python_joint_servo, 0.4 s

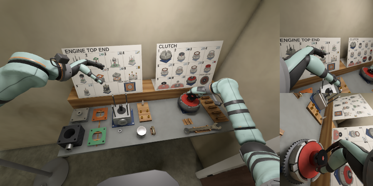R joints 21 42 11 86 91 -89 -44, 522 -420 945, 34 -18 -92, 51 86 3, 34, tips 13 6 105, 13 69 105, 5 36 58. L joints 58 65 -36 124 80 -61 108, 479 87 1195, 6 -78 -62, -100 -4 -4, 81, tips 13 10 103, 18 -89 104, 3 -89 105. Torso joints 315. Base. Camera 106 -13 1447, 69 -11 -71, -14 -99 1
right.servo_j([0.362, 0.728, 0.185, 1.502, 1.582, -1.553, -0.767])
right.gripper.move(0.034)
right.move_thumb(0.013, 0.006, 0.105)
right.move_index(0.013, 0.069, 0.105)
right.move_middle(0.005, 0.036, 0.058)
left.servo_j([1.005, 1.130, -0.621, 2.157, 1.398, -1.064, 1.888])
left.gripper.move(0.081)
left.move_thumb(0.013, 0.010, 0.103)
left.move_index(0.018, -0.089, 0.104)
left.move_middle(0.003, -0.089, 0.105)
torso.move(0.315)
base.move(0.000, 0.000, 0.000)

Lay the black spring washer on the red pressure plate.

right.servo_j([0.364, 0.723, 0.184, 1.497, 1.571, -1.545, -0.775])
right.gripper.move(0.019)
right.move_thumb(0.013, 0.009, 0.105)
right.move_index(0.013, 0.067, 0.105)
right.move_middle(0.005, 0.036, 0.059)
left.servo_j([1.005, 1.130, -0.621, 2.155, 1.399, -1.064, 1.886])
